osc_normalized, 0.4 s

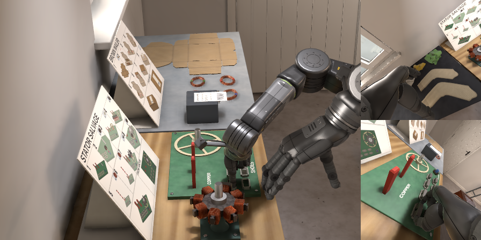R 606 -248 33, 1 -1 -100, -3 -100 1, 18, tips 14 24 124, 14 69 125, 6 45 63, -10 43 56, -22 42 51. L 527 283 360, -1 0 -100, -100 0 1, 96, tips 15 12 123, 21 -106 124, 4 -106 125, -13 -107 122, -28 -104 102. Base. Camera 723 1145 939, 1 -89 -45, -100 1 -5

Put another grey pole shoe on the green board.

[0.000, 0.002, -0.006, 0.000, 0.000, 0.000, 0.52, -0.007, -0.101, 0.019, -0.013, 0.104, 0.022, 0.000, 0.000, 0.000, 0.000, 0.000, 0.000, 0.000, 0.000, 0.000, 0.000, 0.000, 0.000, 0.000, 0.000, 0.000, -1.00, 0.000, 0.000, 0.000, 0.000, 0.000, 0.000, 0.000, 0.000, 0.000, 0.000, 0.000, 0.000, 0.000, 0.000, 0.000, 0.000, 0.000, 0.000]
